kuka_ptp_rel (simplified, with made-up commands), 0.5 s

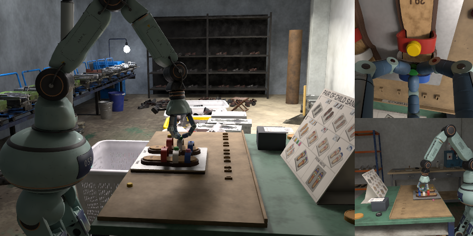R joints -13 26 117 -22 31 -29, 439 59 940, 9 -15 -98, 49 86 -9, 12, tips 0 -15 132, 12 7 132, -12 7 132. Torso joints 309. Base. Camera 593 -1249 1299, -12 97 -21, 99 12 -1

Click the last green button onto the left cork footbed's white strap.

PTP_REL {A1 0.00, A2 1.28, A3 -0.09, A4 -0.73, A5 -1.07, A6 0.85}
GRIP(0.0)
SET_index({index_x -1.5, index_y -0.9, index_z -1.3})
